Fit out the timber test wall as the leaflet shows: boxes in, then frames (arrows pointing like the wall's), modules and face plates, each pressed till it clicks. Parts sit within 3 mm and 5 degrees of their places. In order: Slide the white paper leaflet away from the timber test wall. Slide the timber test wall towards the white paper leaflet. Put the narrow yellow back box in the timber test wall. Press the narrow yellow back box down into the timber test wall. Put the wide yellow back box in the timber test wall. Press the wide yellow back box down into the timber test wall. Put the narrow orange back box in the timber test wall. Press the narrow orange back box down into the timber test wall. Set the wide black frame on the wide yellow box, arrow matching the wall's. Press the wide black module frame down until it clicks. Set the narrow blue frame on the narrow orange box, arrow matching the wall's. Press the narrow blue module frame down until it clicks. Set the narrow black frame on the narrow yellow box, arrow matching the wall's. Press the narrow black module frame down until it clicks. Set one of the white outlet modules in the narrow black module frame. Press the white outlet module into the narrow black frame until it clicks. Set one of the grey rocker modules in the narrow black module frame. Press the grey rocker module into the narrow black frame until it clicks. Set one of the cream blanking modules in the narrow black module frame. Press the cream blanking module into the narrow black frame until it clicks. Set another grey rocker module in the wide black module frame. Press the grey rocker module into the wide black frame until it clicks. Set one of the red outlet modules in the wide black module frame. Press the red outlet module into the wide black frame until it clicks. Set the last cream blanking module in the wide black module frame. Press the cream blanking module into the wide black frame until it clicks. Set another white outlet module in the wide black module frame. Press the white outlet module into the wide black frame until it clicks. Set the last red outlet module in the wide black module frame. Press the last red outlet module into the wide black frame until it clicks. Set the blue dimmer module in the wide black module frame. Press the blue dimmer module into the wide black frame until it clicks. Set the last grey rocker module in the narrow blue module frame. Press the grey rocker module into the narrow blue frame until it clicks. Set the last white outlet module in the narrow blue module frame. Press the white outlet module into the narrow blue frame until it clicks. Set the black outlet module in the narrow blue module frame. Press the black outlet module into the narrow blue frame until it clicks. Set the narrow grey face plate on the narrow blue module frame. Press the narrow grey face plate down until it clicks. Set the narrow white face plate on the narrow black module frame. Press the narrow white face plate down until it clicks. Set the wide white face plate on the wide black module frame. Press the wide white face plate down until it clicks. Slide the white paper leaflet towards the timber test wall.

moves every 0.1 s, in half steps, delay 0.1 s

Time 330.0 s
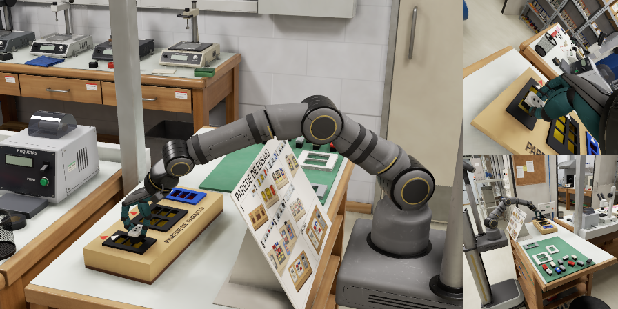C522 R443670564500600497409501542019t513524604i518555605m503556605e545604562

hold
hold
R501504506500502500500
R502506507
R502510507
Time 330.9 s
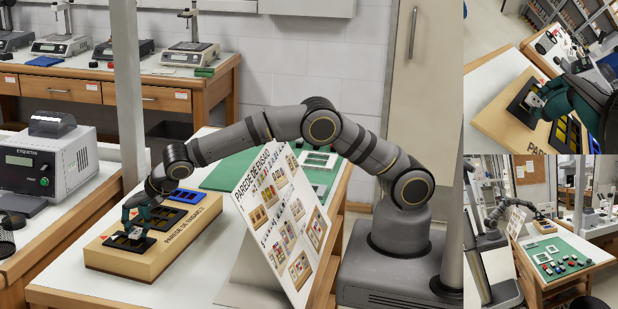C522 R443673565500600497410501543019t513524604i518555605m503556605e544604562

R500508503
R502506501
R502506501
hold
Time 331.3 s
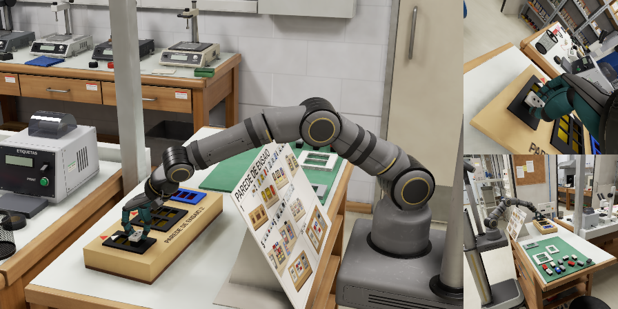C522 R443674565499600497410501543019t513524604i518555605m503556605e544605562

hold
R502502501500500497500
hold
hold
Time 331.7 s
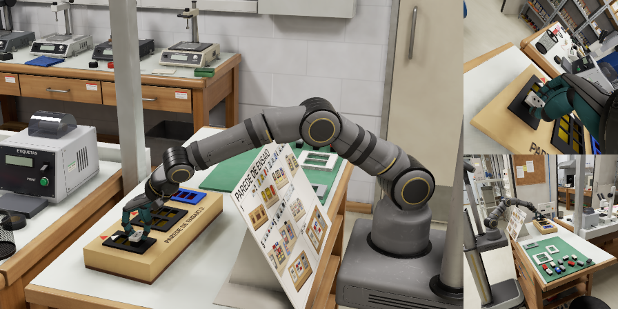C522 R444674565500600497410501543019t513524604i518555605m503556605e544605562

R499500502500500500500
hold
hold
hold
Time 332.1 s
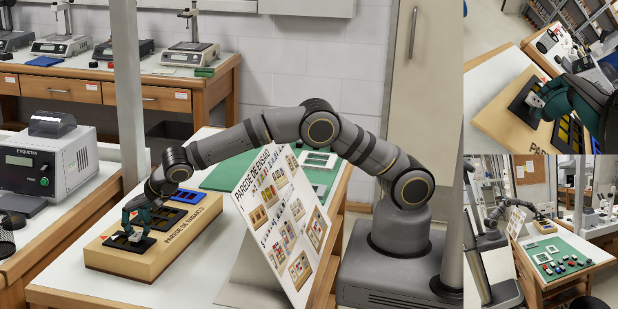C522 R443674565500600497410501543019t513524604i518555605m503556605e544605562

Rt501505499i499496499m500499500
R502498501t500501500i500500501m500499500
Rt500499500i500501500m500501500
Rt500498500i500501500m500502500
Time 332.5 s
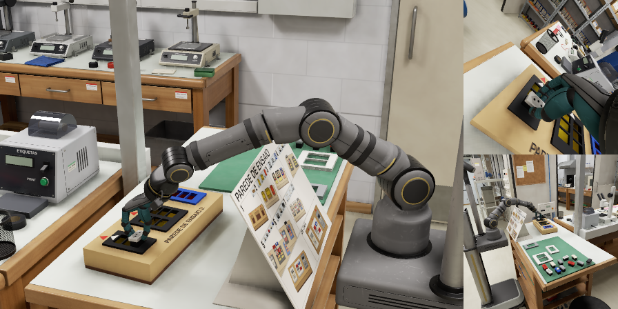C522 R443674565500600497410501543021t512523604i518556606m503557606e544605562

Rt500498500i500502499m500503500
Rt500497500i500503500m500503500
hold
Rt500498500i500503500
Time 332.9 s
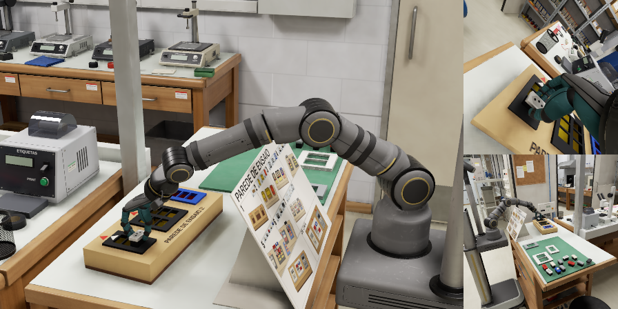C522 R444674564500600497410501543026t512521604i518559606m503560606e544605562

Rt500498500
hold
R500492503
R500482503
R500474503
R502474501
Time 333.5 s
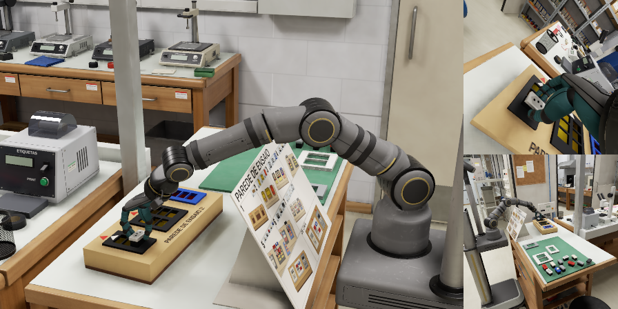C522 R443673565500600497410501543029t512519604i518561605m503561606e544605562

R502480501t501505501i500494500m500494500
Rt501511501i500488500m500488500
R500494503t500512500i500488500m500488500
Rt501512497i499492498m500495498
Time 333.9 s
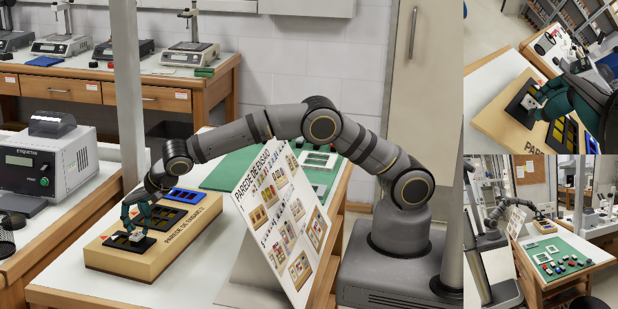C522 R444670565500600497410501543015t513525605i518553606m503553606e545604562

Rt500503499i500497499m500497499
Rt501508497i500494498m500496498
Rt502520491i499485494m500491497
Rt500497501i500501501m500500501
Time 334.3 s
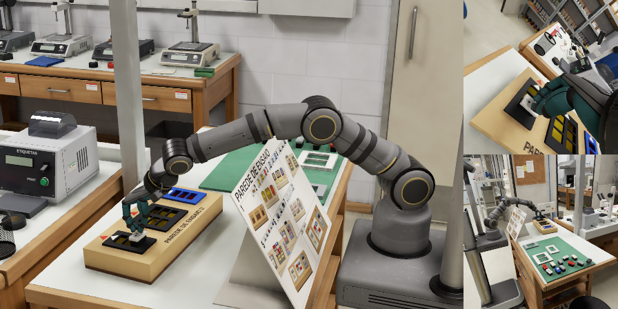C522 R443670565500600497410501543000t513535603i518545604m503546604e545604562

Rt500496502i500502501m500502501
hold
R500502500t500497502i500502501m500502501
R500508500502498501500t500498501
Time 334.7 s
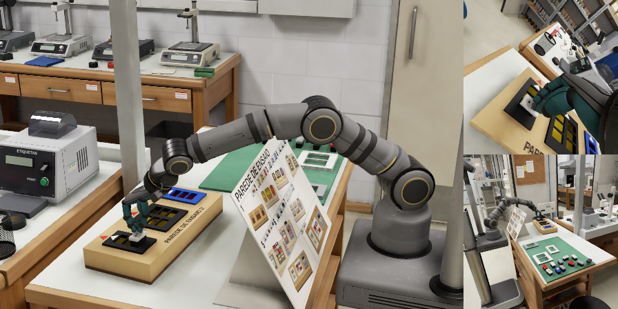C522 R443670565500600497410501543001t513533604i517546605m503547604e544604562

R501516498504496501500
R502524501
R502528501
R502534504
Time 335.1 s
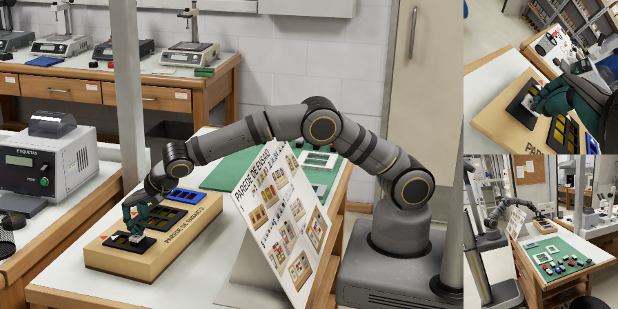C522 R443672564499600499409500541004t513531605i517548605m503548605e544604561

R500532503
R500532503t499500500i501500500
R500534503501500498500
R502528501
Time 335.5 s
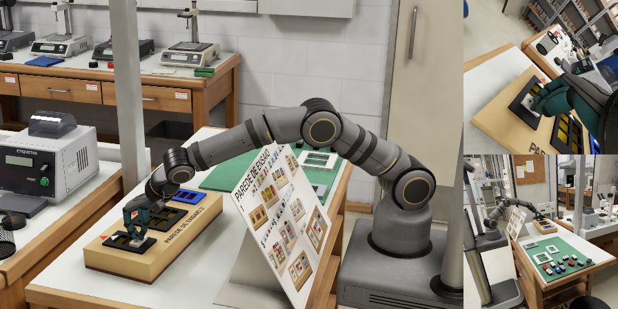C522 R443675564499600499409499541004t513531605i517547605m503547605e544605561

R500530503
hold
R499530502
Ri500501500
hold
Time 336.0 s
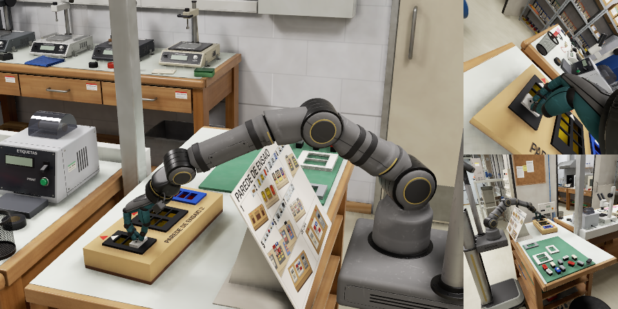C522 R444675564499600500409499541003t513531604i518547605m503548605e544605561

Rt498499500
R500528503t498497500i499503500m501503500
R500522503t498496500i499504500
R500512503t498495500i499505500m501505500
R500496503t499487501i500511501m500511501
R500482503t499479500i500519500m500518500
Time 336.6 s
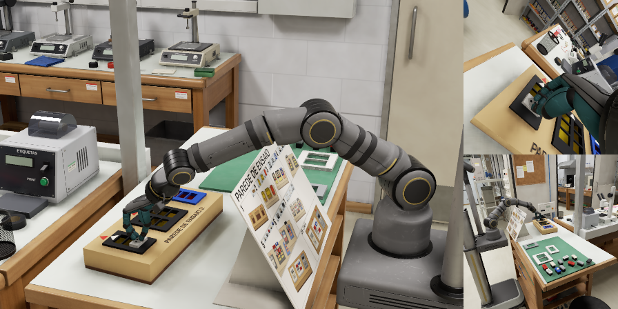C522 R444675564499600500409499541006t512531603i517549604m504550604e544605561

R500472503t500479501i500522500m500519500
R499466502t501492500i500511500m500509500
Rt501500501i500500501m499500501
R502488501i500495501m499496501
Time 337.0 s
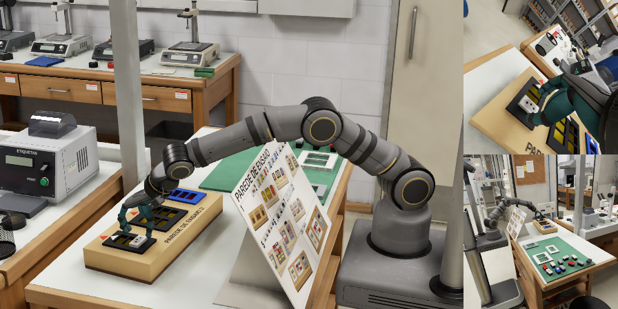C522 R443671564500600500409500541044t512512604i517569605m504568605e544604561

Rt500503500
hold
hold
hold
B500497500
